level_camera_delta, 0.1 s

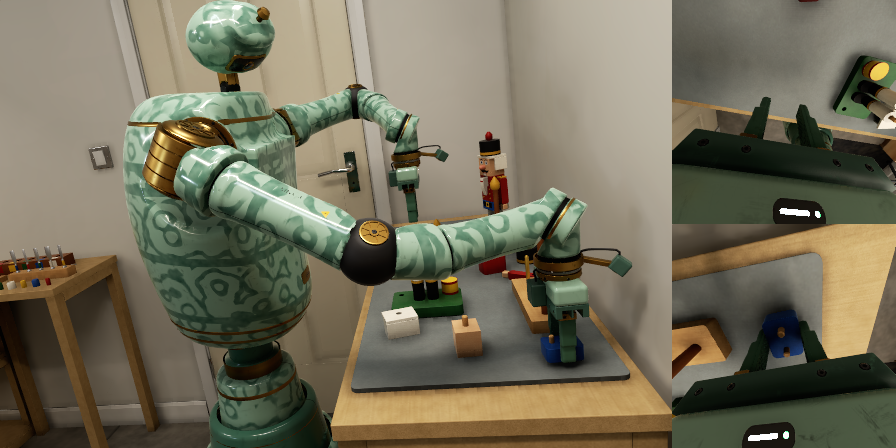R 295 422 733, 0 100 1, -10 1 -99, 41. L 144 288 1198, 0 100 0, -18 0 -98, 37. Base. Camera 1255, -4 23 97, 99 15 0

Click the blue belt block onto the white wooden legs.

R484470526500501500490 L500500500 B500500500
